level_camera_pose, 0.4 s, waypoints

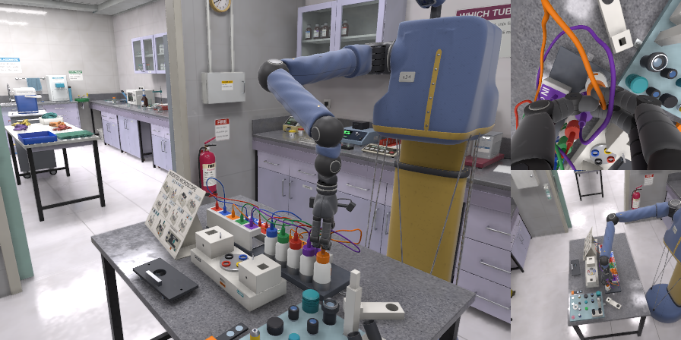R 210 524 993, 0 100 0, -43 0 -90, 0, tips 0 -7 154, 15 2 158, -15 1 158. Base. Camera 690, 0 27 96, 100 1 0
R552631498500600500457500410000t500500500i500500500m500500500 B500500500

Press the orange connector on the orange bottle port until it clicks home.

R553633499500600500457500410000t500499501i500503500m500503500
